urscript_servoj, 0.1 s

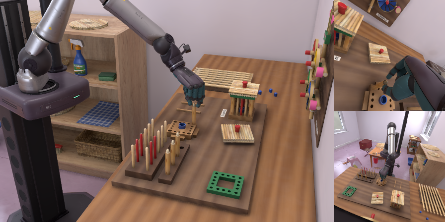R joints -41 34 -1 97 -59 27 86, 540 318 128, 6 0 -100, 100 4 6, 8, tips 15 31 124, 15 63 125, 7 45 68, -10 40 60, -22 40 53. Torso joints 671. Base. Camera 1224 -633 684, -58 68 -45, 76 65 0
servoj([-0.7083, 0.5929, -0.0133, 1.6892, -1.0212, 0.4764, 1.4979])
rq_move(234)
set_thumb([0.015, 0.031, 0.124])
set_index([0.015, 0.063, 0.125])
set_middle([0.007, 0.045, 0.068])
set_ring([-0.010, 0.040, 0.060])
set_little([-0.022, 0.040, 0.053])
set_torso([0.671])
set_base([0.000, 0.000, 0.0000])

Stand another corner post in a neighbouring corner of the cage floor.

servoj([-0.6367, 0.5364, 0.0238, 1.6964, -0.9636, 0.4878, 1.3876])
rq_move(221)
set_thumb([0.015, 0.028, 0.124])
set_index([0.015, 0.066, 0.125])
set_middle([0.006, 0.044, 0.072])
set_ring([-0.010, 0.041, 0.062])
set_little([-0.021, 0.040, 0.058])
